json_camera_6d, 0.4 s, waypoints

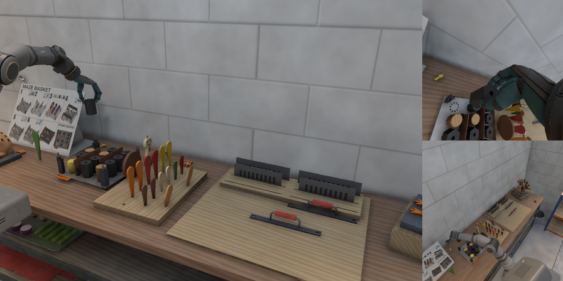R -498 -166 1417, 0 93 37, 83 -21 51, 34, tips 13 15 104, 18 61 106, 3 61 105. Base. Camera 657, 1 -93 -38
{"arm": {"position": [-0.498, -0.166, 1.417], "rotation": [-0.551, -0.307, 0.776, 0.834, -0.208, 0.510], "gripper": 0.034, "thumb": [0.013, 0.015, 0.104], "index": [0.018, 0.061, 0.106], "middle": [0.003, 0.061, 0.105]}, "base": [0.000, 0.000, 0.000]}

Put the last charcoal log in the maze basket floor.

{"arm": {"position": [-0.489, -0.046, 1.463], "rotation": [-0.559, -0.333, 0.759, 0.829, -0.198, 0.524], "gripper": 0.019, "thumb": [0.014, 0.027, 0.102], "index": [0.018, 0.052, 0.104], "middle": [0.003, 0.057, 0.104]}, "base": [0.000, 0.000, 0.000]}
